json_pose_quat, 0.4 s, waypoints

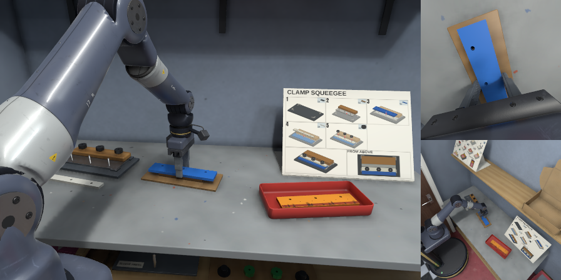R 595 -145 33, -1 -1 -100, -98 20 0, 50. Base. Camera -174 -291 458, 92 7 -38, 8 -100 1
{"arm": {"position": [0.595, -0.145, 0.033], "rotation": [0.004, 0.634, -0.773, 0.001], "gripper": 0.050}, "base": [0.000, 0.000, 0.000]}

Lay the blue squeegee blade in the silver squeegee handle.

{"arm": {"position": [0.596, -0.136, 0.084], "rotation": [-0.001, 0.634, -0.773, -0.001], "gripper": 0.045}}
